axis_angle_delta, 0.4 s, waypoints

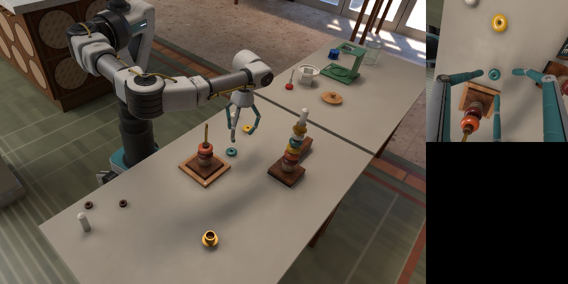R 548 16 106, -1 0 -100, 94 -34 -1, 77, tips 0 -43 200, 41 24 199, -38 22 199. Base. Camera 912 -789 864, -37 63 -68, 84 54 5

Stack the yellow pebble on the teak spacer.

position: -2.1 15.1 -5.9; rotation: 0.04 -0.28 -0.96 1.0; gripper: 7.6; thumb: 0.0 -0.1 0.0; index: -0.3 -0.2 0.0; middle: 0.0 0.1 0.0
base: 0.0 0.0 0.0
